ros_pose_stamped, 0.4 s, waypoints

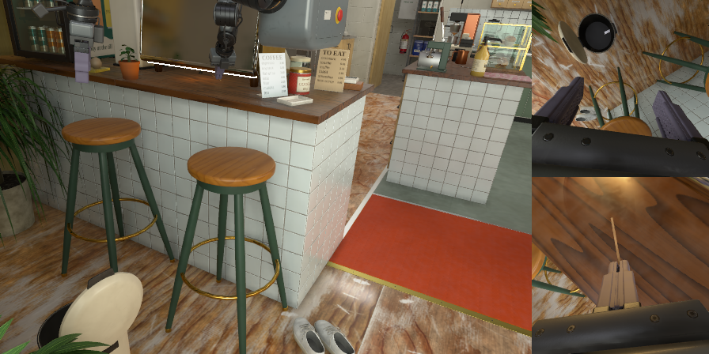R 420 -156 1006, 46 -38 -80, -65 -76 -1, 2. L 366 510 1098, 17 1 -98, 74 -66 12, 94. Base. Camera -489 1151 1268, 41 -81 -41, -88 -47 5
right_pose: {position: {x: 0.4201, y: -0.1559, z: 1.0060}, orientation: {x: 0.890, y: -0.327, z: 0.298, w: 0.106}}
right_gripper: {position: 0.0018}
left_pose: {position: {x: 0.3658, y: 0.5098, z: 1.0980}, orientation: {x: 0.908, y: 0.409, z: 0.082, w: 0.030}}
left_gripper: {position: 0.0940}
base: {forward: 0.0000, left: 0.0000, turn_left: 0.000}

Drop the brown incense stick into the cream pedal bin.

right_pose: {position: {x: 0.4202, y: -0.1559, z: 1.0058}, orientation: {x: 0.891, y: -0.327, z: 0.298, w: 0.106}}
right_gripper: {position: 0.0000}
left_pose: {position: {x: 0.3657, y: 0.5098, z: 1.0979}, orientation: {x: 0.908, y: 0.409, z: 0.082, w: 0.030}}
base: {forward: 0.0033, left: 0.0022, turn_left: 0.034}
